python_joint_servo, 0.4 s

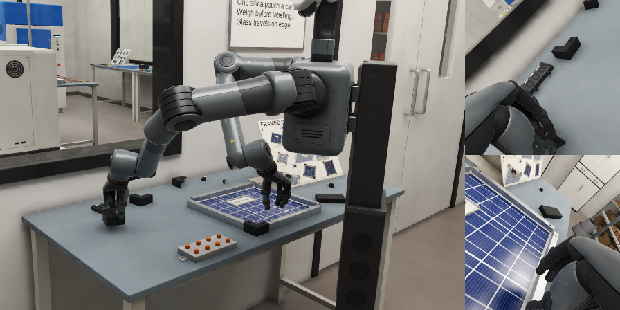R joints 97 15 -123 115 -72 64 45, 176 -82 75, 1 -1 -100, -55 -84 0, 39, tips 17 19 124, 26 75 125, 6 74 125, -13 40 66. L joints 72 51 -104 87 70 -16 21, 634 124 50, 0 0 -100, -70 71 0, 18, tips 16 -27 123, 25 -60 125, 6 -62 124, -13 -41 60. Torso joints 728. Base. Camera -92 1442 620, 26 -94 -24, -96 -27 4
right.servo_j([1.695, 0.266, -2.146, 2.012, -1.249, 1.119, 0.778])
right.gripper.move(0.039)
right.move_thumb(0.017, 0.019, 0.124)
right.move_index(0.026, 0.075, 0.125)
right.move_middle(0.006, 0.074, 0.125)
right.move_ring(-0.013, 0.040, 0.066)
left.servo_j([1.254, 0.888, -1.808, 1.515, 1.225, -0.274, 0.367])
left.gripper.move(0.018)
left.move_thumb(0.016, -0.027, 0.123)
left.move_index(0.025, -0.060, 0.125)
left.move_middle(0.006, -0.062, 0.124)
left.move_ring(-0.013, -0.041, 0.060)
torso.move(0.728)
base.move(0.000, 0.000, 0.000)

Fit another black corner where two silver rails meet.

right.servo_j([1.694, 0.265, -2.147, 2.010, -1.249, 1.119, 0.777])
right.move_ring(-0.013, 0.040, 0.067)
left.servo_j([1.357, 0.823, -1.799, 1.591, 1.672, -0.336, -0.197])
left.gripper.move(0.003)
left.move_thumb(0.019, -0.043, 0.119)
left.move_index(0.024, -0.050, 0.121)
left.move_middle(0.006, -0.055, 0.121)
left.move_ring(-0.013, -0.042, 0.056)
